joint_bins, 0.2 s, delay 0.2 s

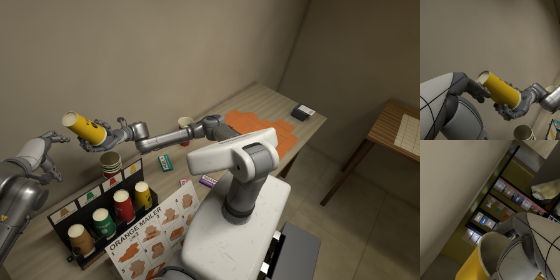R joints 45 52 -61 92 22 46 -130, 669 -106 496, 13 52 84, 11 84 -53, 65, tips 12 11 134, 26 91 135, 6 94 136, -11 90 131. L joints 59 58 -35 126 78 -50 32, 594 56 540, 6 -49 -87, -60 68 -43, 104, tips 9 10 133, 26 -112 135, 7 -113 135, -10 -44 71. Torso joints 883. Base. Camera 17 325 1164, 28 -67 -69, -87 -48 12

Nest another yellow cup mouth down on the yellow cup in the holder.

134 135 121 143 120 112 133 153 129 127 128 127 129 128 128 128 128 128 128 128 132 124 129 126 117 128 148 255 128 128 128 128 128 128 128 128 128 128 128 128 128 128 128 128
